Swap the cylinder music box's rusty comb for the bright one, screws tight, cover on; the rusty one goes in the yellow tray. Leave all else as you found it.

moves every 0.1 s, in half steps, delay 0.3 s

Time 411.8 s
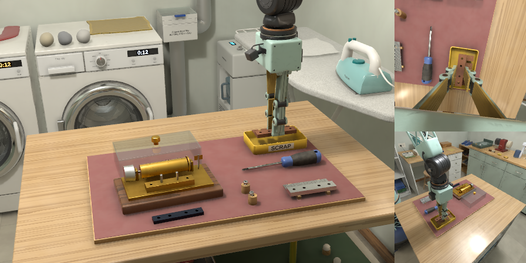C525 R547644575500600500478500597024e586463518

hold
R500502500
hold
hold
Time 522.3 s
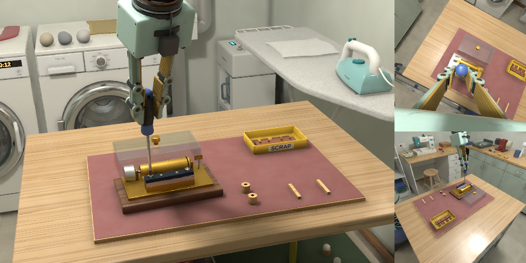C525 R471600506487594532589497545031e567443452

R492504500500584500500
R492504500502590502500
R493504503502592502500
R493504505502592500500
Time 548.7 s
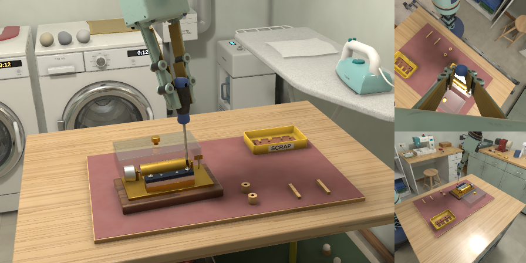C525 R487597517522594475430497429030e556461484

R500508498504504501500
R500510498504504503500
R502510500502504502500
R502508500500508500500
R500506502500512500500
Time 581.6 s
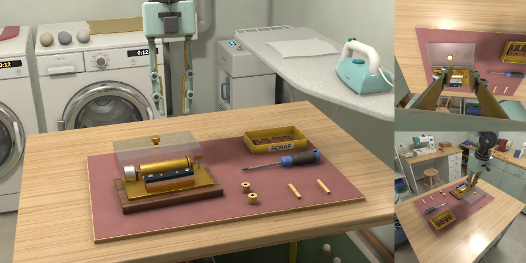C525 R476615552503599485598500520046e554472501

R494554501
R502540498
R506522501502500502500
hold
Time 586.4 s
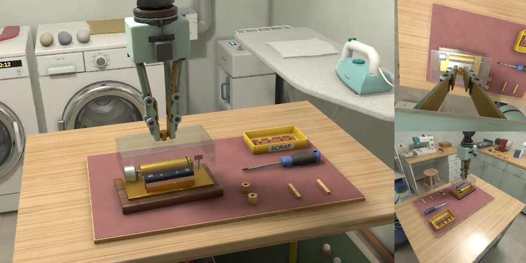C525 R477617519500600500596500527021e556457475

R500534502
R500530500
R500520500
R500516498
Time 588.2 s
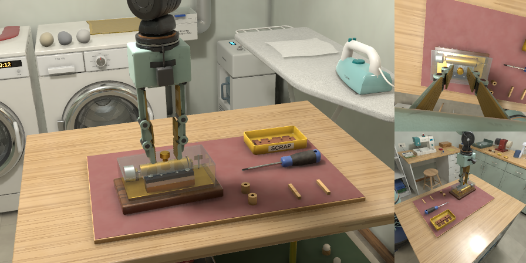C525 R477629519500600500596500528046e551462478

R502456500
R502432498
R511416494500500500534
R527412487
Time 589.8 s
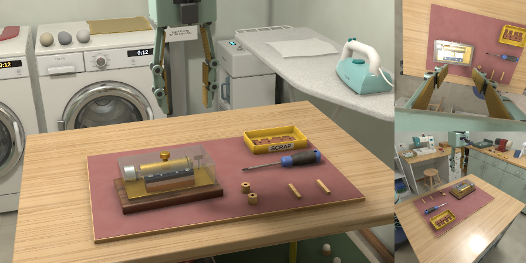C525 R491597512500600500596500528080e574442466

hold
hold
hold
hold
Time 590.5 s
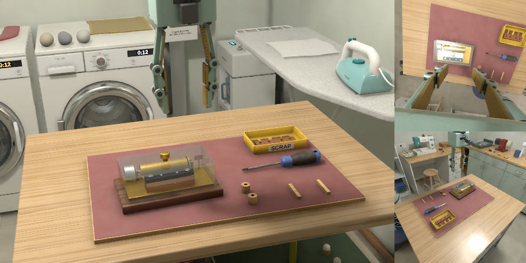C525 R491597512500600500596500528080e574442466

done
